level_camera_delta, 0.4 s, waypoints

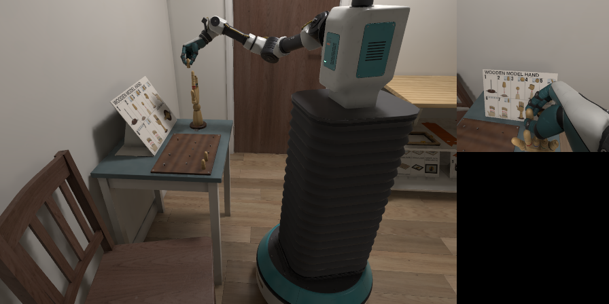R -206 288 1405, -15 79 -59, -97 0 25, 10, tips 15 31 124, 24 56 125, 6 57 126, -10 43 56, -22 42 51. Base. Camera 1366, -1 50 87, 100 2 0

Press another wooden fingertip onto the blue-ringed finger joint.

R498501520501501500490t500514496i498493497m500492497r500500500l500500500 B500500500
